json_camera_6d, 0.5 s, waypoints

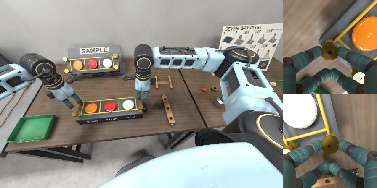R 7 7 537, 0 60 80, 14 -79 59, 20, tips 19 -17 131, 19 19 131, -19 5 127, -19 -7 127. L -323 43 510, 0 59 80, 76 52 -39, 19, tips 18 17 131, 19 -18 131, -19 -6 127, -19 6 127. Base. Camera 531, 0 -60 -80
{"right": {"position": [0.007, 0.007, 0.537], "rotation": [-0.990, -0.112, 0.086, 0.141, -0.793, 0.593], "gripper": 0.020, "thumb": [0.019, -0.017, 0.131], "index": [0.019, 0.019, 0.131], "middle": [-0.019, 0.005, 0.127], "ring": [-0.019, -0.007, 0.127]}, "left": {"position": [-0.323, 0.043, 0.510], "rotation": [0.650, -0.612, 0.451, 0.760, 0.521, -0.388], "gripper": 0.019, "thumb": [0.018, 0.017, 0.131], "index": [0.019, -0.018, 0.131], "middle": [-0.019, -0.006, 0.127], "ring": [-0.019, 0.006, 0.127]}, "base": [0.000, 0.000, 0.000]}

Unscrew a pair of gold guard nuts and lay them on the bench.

{"right": {"position": [-0.006, -0.010, 0.549], "rotation": [-0.319, 0.759, -0.568, -0.948, -0.256, 0.190], "gripper": 0.005, "thumb": [0.019, -0.004, 0.126], "index": [0.019, -0.001, 0.123], "middle": [-0.019, -0.002, 0.123], "ring": [-0.019, 0.001, 0.123]}, "left": {"position": [-0.299, 0.043, 0.510], "rotation": [-0.629, -0.624, 0.463, 0.777, -0.510, 0.368], "gripper": 0.004, "thumb": [0.019, 0.005, 0.127], "index": [0.019, 0.003, 0.123], "middle": [-0.019, 0.002, 0.124], "ring": [-0.019, -0.002, 0.124]}, "base": [0.000, 0.000, 0.000]}
